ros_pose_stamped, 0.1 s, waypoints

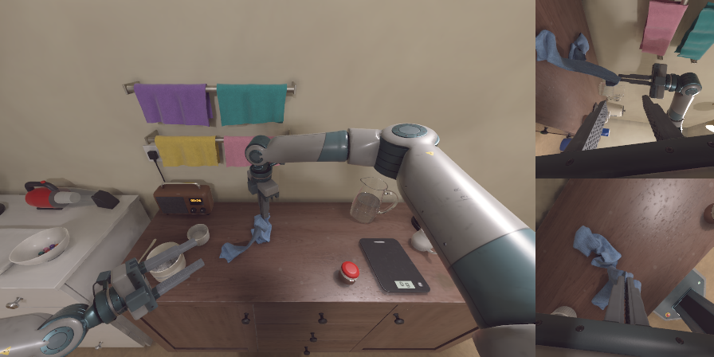R 606 14 317, 1 -4 -100, -86 -51 2, 4. L 428 203 345, 66 -75 -5, 22 13 97, 64. Base. Head 0 35. Camera 143 3 802, 82 0 -58, 0 -100 0
right_pose: {position: {x: 0.6065, y: 0.0140, z: 0.3171}, orientation: {x: 0.868, y: -0.496, z: 0.014, w: 0.017}}
right_gripper: {position: 0.0037}
left_pose: {position: {x: 0.4279, y: 0.2033, z: 0.3450}, orientation: {x: 0.641, y: 0.338, z: 0.158, w: 0.670}}
left_gripper: {position: 0.0645}
base: {forward: 0.0000, left: 0.0000, turn_left: 0.000}
head: {pan: 0.000, tilt: 0.610}

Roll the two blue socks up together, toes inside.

right_pose: {position: {x: 0.6006, y: -0.0408, z: 0.2682}, orientation: {x: 0.926, y: -0.377, z: 0.000, w: 0.002}}
right_gripper: {position: 0.0045}
left_pose: {position: {x: 0.4281, y: 0.2039, z: 0.3449}, orientation: {x: 0.643, y: 0.338, z: 0.158, w: 0.668}}
base: {forward: 0.0008, left: -0.0008, turn_left: 0.000}
head: {pan: -0.002, tilt: 0.610}
